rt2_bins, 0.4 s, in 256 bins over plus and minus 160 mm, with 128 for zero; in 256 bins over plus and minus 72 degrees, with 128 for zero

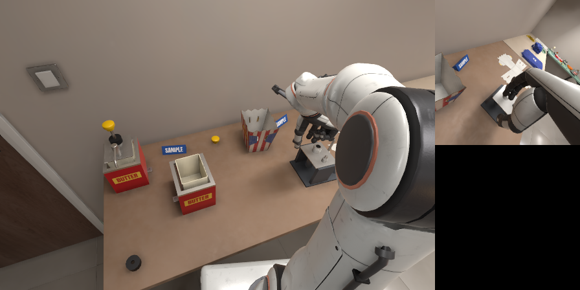R 549 -214 995, -1 2 -100, 45 -89 -2, 52, tips 22 30 176, 34 103 178, 9 103 177, -14 57 93, -30 55 85. Base. Head -4 47. Camera 21 150 1565, 68 -5 -73, -7 -100 0

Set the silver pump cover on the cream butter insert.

0 136 80 122 129 128 130 157 128 128 128 128 128 128 128 128 128 128 128 128 128 128 128 128 128 128 128 128
